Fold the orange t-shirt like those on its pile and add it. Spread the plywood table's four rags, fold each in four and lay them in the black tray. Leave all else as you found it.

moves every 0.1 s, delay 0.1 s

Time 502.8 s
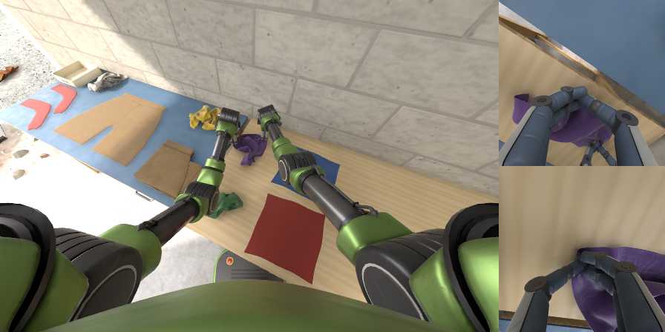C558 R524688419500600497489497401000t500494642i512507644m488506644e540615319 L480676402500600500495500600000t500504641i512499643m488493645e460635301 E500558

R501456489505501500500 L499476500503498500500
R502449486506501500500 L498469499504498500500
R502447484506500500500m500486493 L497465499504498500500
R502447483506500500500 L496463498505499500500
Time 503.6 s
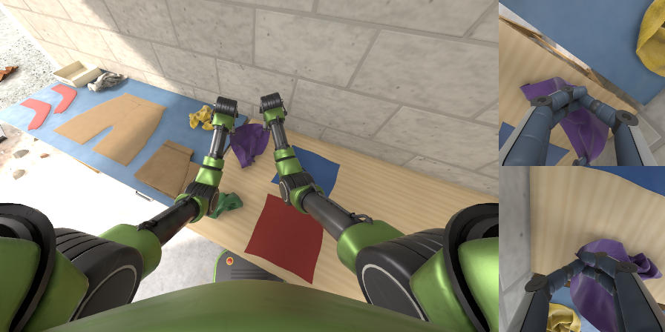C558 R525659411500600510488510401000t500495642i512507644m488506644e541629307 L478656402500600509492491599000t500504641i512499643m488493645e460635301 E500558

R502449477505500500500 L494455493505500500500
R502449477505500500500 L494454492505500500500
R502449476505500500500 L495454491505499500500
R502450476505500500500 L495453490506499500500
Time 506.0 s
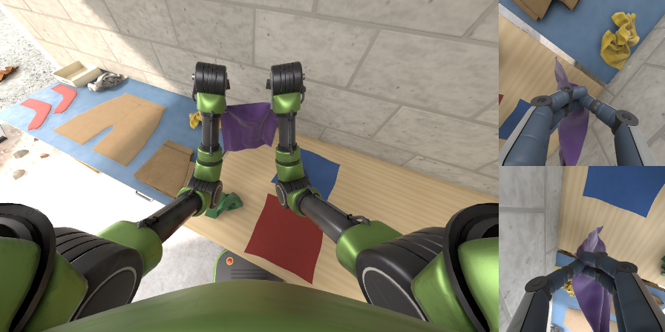C558 R527609389500595531488531406000t500495642i512507644m488506645e539631305 L475609389500595531488469594000t500504641i512499643m488493645e463631306 E500558

hold
hold
hold
hold
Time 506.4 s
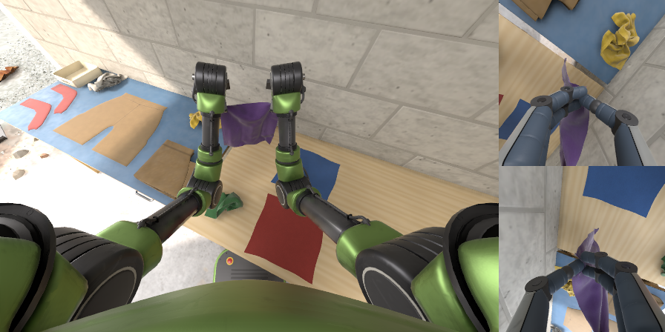C558 R527609389500595531488531406000t500495642i512507644m488506645e539631305 L475609389500595531488469594000t500504641i512499643m488493645e463631306 E500558

hold
B499497499
B497492497
B494486496
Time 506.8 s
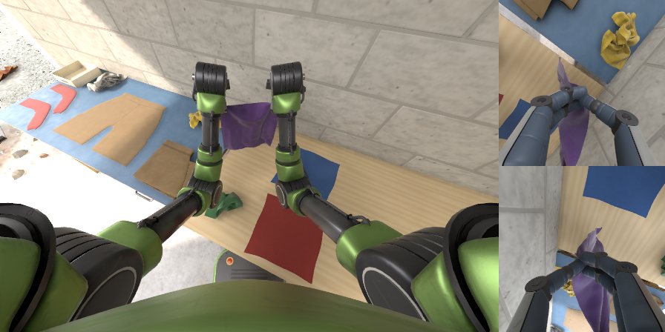C558 R527609389500595531488531406000t500495642i512507644m488506645e539631305 L475609389500595531488469594000t500504641i512499643m488493645e463631306 E500558

B492481494
B490476492
B488471491
B485467490
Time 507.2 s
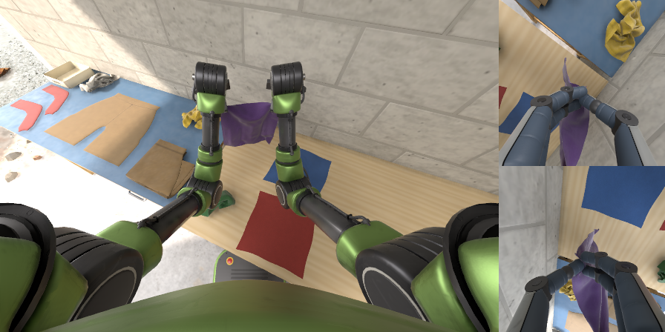C558 R527609389500595531488531406000t500495642i512507644m488506645e539631305 L475609389500595531488469594000t500504641i512499643m488493645e464631306 E500558

B484463488
B482459486
B480454485
B478450484
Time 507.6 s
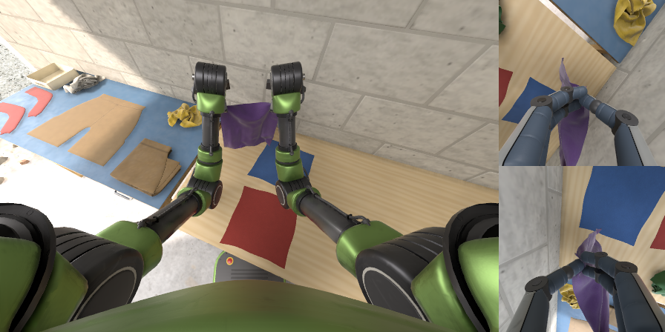C558 R527609389500595531488531406000t500495642i512507644m488506644e536631306 L475609389500595531488469594000t500504641i512499643m488493645e461631306 E500558

B477447483
B476444482
B475441481
B473439480
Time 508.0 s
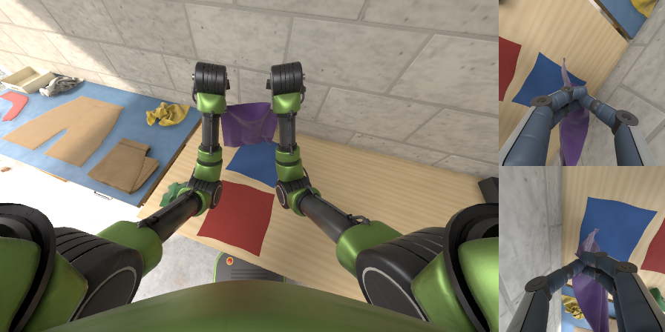C558 R527609389500595531488531406000t500495642i512507644m488506644e535631307 L475609389500595531488469594000t500504641i512499643m488493645e460631307 E500558

B472437479
B471435478
B471433478
B470432478
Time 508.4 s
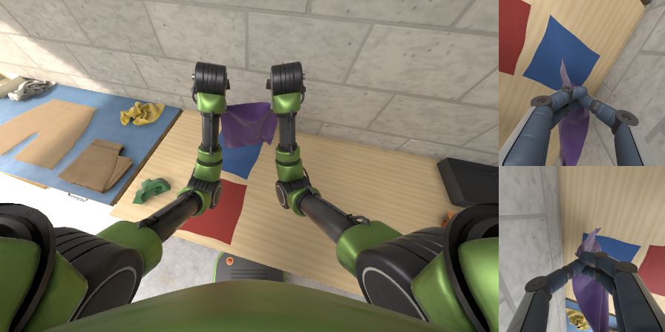C558 R527609389500595531488531406000t500495642i512507644m488506644e539631305 L475609389500595531488469594000t500504641i512499643m488493645e463631306 E500558

B470431478
B469431478
B470432478
B470432477
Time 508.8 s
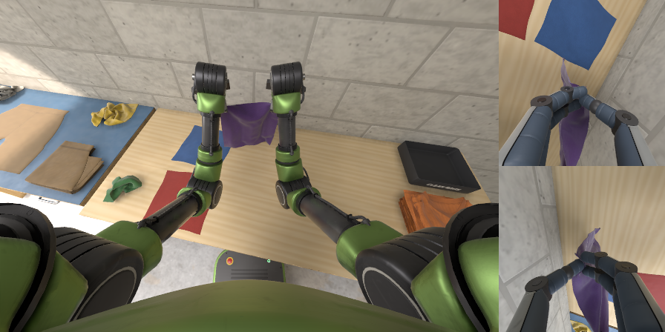C558 R527609389500595531488531406000t500495642i512507644m488506644e534631307 L474609389500595531488469594000t500504641i512499643m488493645e459631307 E500558

B470433478
B471434479
B472436479
B473437479
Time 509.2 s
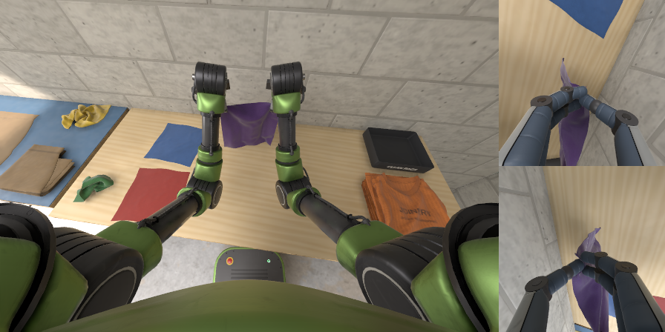C558 R527609389500595531488531406000t500495642i512507644m488506644e534631307 L474609389500595531488469594000t500504641i512499643m488493645e459631307 E500558

B473440480
B475442481
B476446482
B478449484
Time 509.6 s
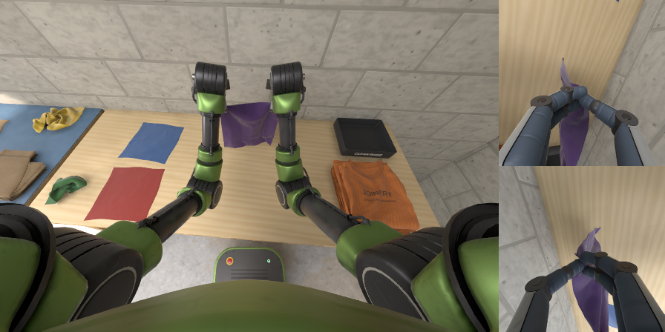C558 R527609389500595531488531406000t500495642i512507644m488506644e535631307 L474609389500595531488469594000t500504641i512499643m488493645e459631307 E500558

B479453485
B481456486
B483460487
B485465488
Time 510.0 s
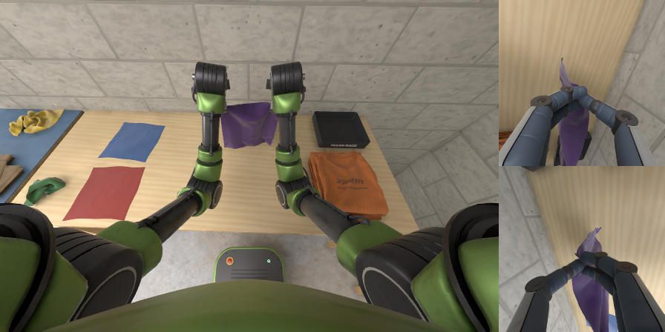C558 R527609389500595531488531406000t500495642i512507644m488506644e536631307 L474609389500595531488469594000t500504641i512499643m488493645e460631307 E500558

B487469490
B489474492
B491479493
B493484494
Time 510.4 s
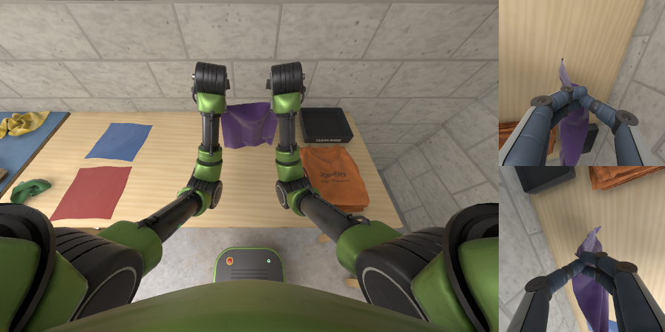C558 R527609389500595531488531406000t500495642i512507644m488506644e538631306 L474609389499595531488469594000t500504641i512499643m488493645e462631306 E500558

B496489496
B498494499
hold
hold
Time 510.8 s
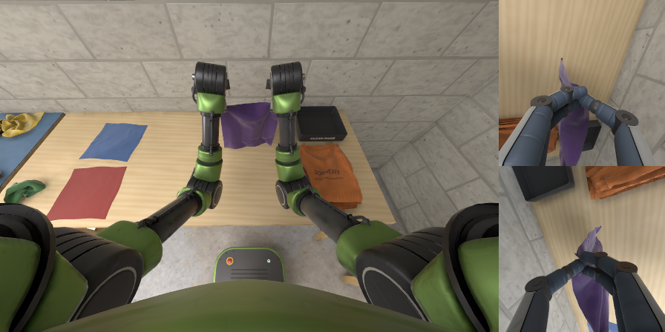C558 R527609389500595531488531406000t500495642i512507644m488506644e538631306 L474609389499595531488469594000t500504641i512499643m488493645e462631306 E500558

hold
hold
hold
hold
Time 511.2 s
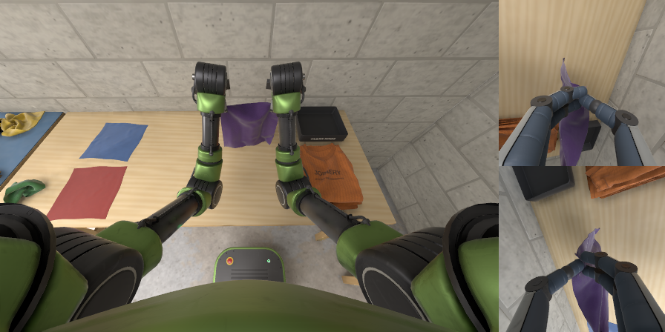C558 R527609389500595531488531406000t500495642i512507644m488506644e539631305 L475609389500595531488469594000t500504641i512499643m488493645e463631306 E500558

hold
hold
hold
hold
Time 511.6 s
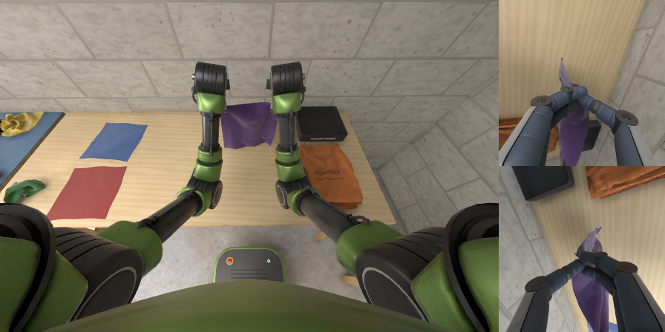C558 R527609389500595531488531406000t500495642i512507644m488506644e539631305 L475609389500595531488469594000t500504641i512499643m488493645e463631306 E500558

hold
hold
hold
hold
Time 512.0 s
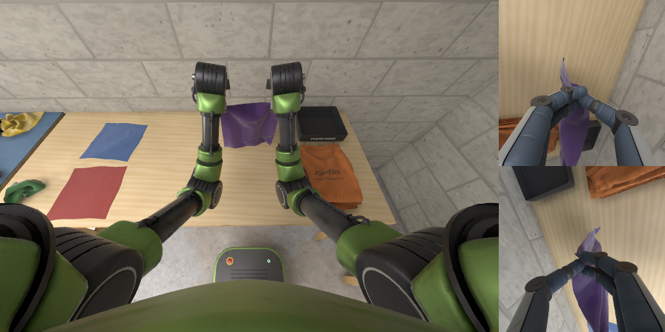C558 R527609389500595531488531406000t500495642i512507644m488506644e539631305 L475609389500595531488469594000t500504641i512499643m488493645e463631306 E500558

hold
hold
hold
hold
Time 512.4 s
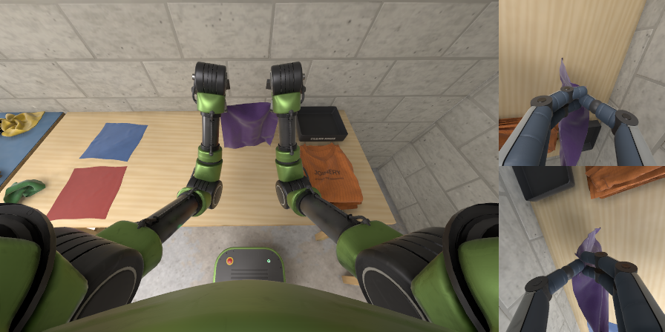C558 R527609389500595531488531406000t500495642i512507644m488506644e539631305 L475609389500595531488469594000t500504641i512499643m488493645e463631306 E500558

hold
hold
hold
R501502505 L499502504
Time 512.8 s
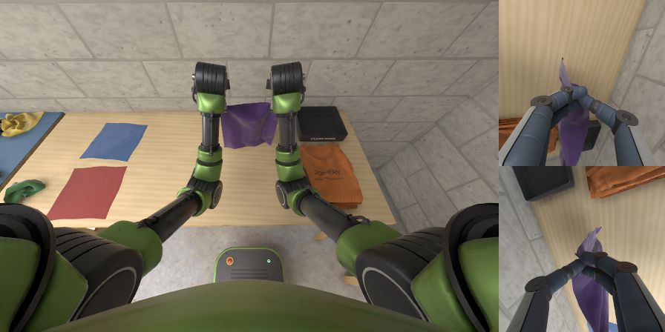C558 R527609389500595531488531406000t500495642i512507644m488506644e539631305 L475609389500595531488469594000t500504641i512499643m488493645e463631306 E500558

R502506511500499500500 L498506510
R504515517 L496515516500501500500
R505525519500498499500 L495525519500502501500
R505534514501497499500 L495534513501502501500
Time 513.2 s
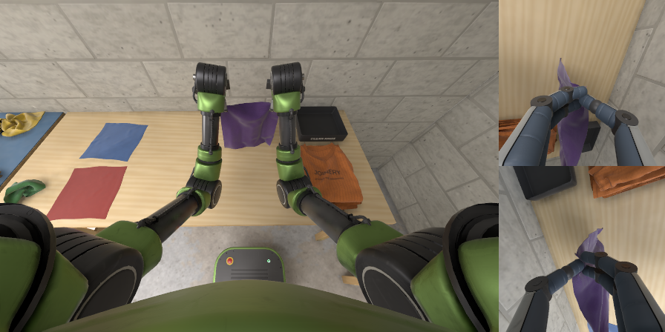C558 R528612393500595531489531405000t500495642i512507644m488506644e539630306 L474612393500595531488470595000t500504641i512499643m488493645e462631306 E500558

R503538505 L496538505501502501500
R502538491 L498538491
R501535479502499500500 L499535479502501500500
R500532470 L500532470
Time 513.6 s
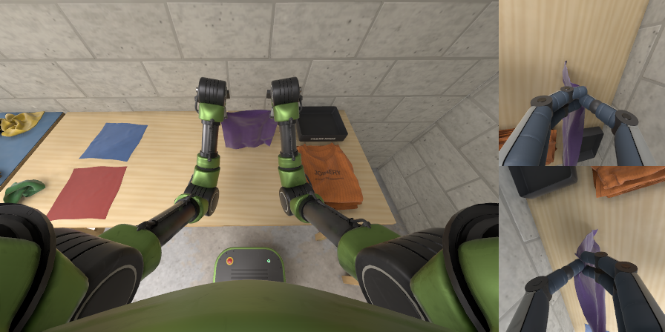C558 R529623394500595531491531405000t500495642i512507644m488506644e542635301 L473623394499595531491469595000t500504641i512499643m488493645e460635301 E500558

R500529466 L501529466502500500500
R500527464501500500500 L501527464
R501527464 L500527463501500500500
R501527463501500500500 L500527463501500500500
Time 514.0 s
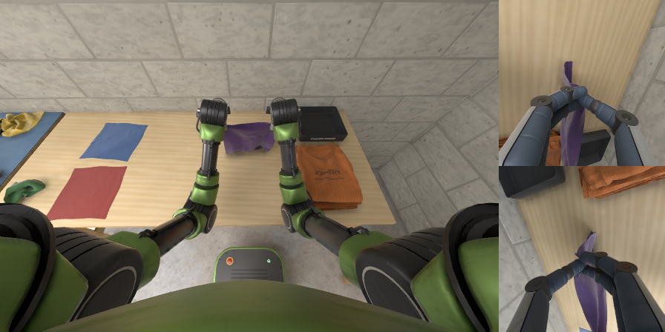C558 R529633384500594533492533406000t500495642i512507644m488506644e544643289 L473633384500594533491467594000t500504641i512499643m488493645e458644289 E500558

R501527463 L500527463
R500528464502500500500 L500527464501500500500
R501529464 L500528465502500500500
R500529465503500500500 L500529465503500500500
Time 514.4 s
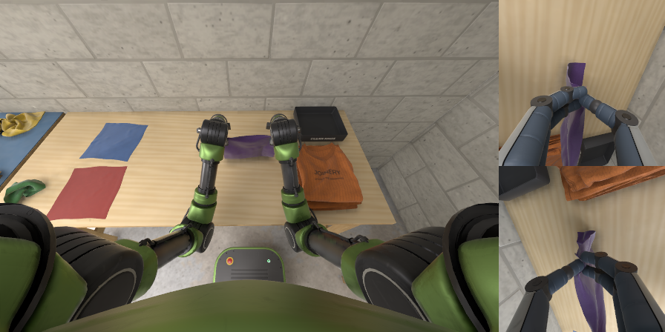C558 R529642373500594534492534406000t500495642i512507644m488506644e547650276 L473642373500594534491466594000t500504641i512499643m488493645e455650276 E500558

R500530466 L500530465503500500500
R500530466503500500500 L500530466503500500500
R501530466503500500500 L500531466503500500500
R501531466503500500500 L501531466503500500500
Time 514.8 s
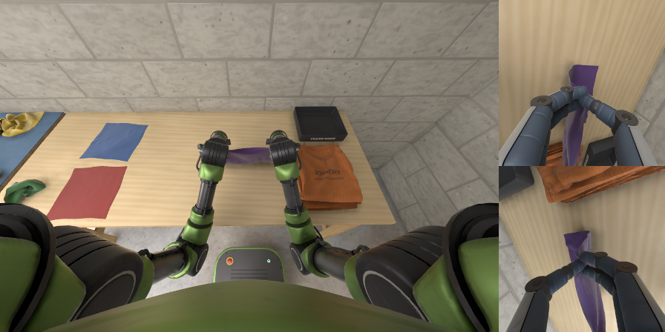C558 R529651363500593537492537407000t500495642i512507644m488506644e550654261 L473651363500593537491463592000t500504641i512499643m488493645e451654261 E500558

R501531466503500500500 L500531466503500500500
R501531466504500500500 L500530466503500500500
R500530466504500500500 L500530466504500500500
R500530466504500500500 L500530466504500500500
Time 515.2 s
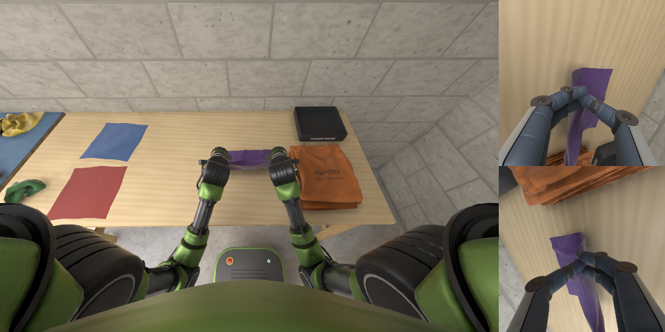C558 R529662352500591541492541409000t500495642i512507644m488506644e558656241 L473662352500591541491459591000t500504641i512499643m488493645e444656241 E500558

R500530466504500500500 L501531466504500500500
R500531466505500500500 L500531466505500500500
R501531466505500500500 L500531466505501500500
R501530465505500500500 L500530465505501500500
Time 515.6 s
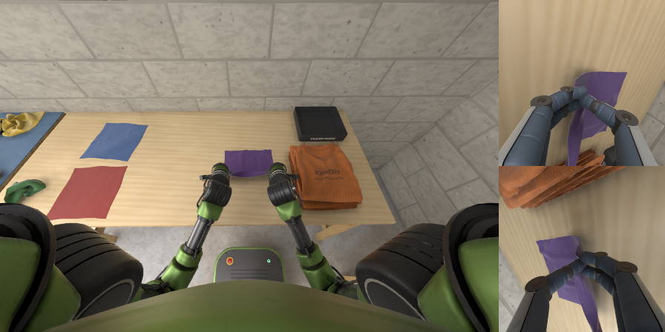C558 R529671343500589545492545411000t500495642i512507644m488506645e563654230 L473671343500589545490455589000t500504641i512499643m488493645e438654230 E500558

R501529465506500500500 L500529465505500500500
R500528464505500500500 L501529464505500500500
R500527465505499500500 L501527465505500500500
R500523469504499500500 L500523469504500500500
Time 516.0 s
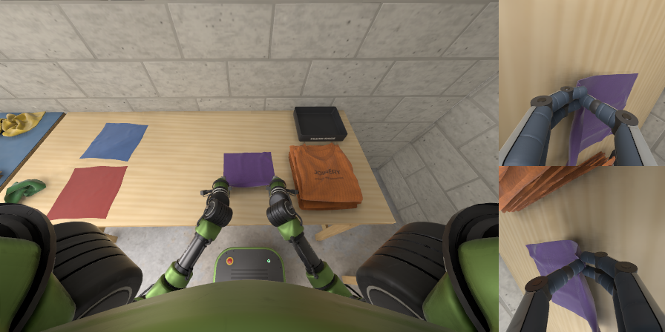C558 R529680332500587550491550414000t500495642i512507644m488506645e573650218 L473680332500587550491450586000t500504641i512499643m488493645e428650219 E500558

R500518474 L500517475503500500500
R500511483502500500500 L500511484
hold
hold
